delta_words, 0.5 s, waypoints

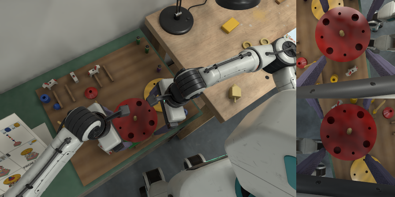R 68 712 199, -26 96 -5, -22 -1 98, 117. L -55 708 147, 23 96 16, 55 1 -84, 117. Base. Camera 871, 6 94 35, 100 -7 0

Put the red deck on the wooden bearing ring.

R left 6 down 78 near 4 tipleft 1 close 2 L right 6 down 79 away 1 cw 1 tipright 1 close 2 B500500500
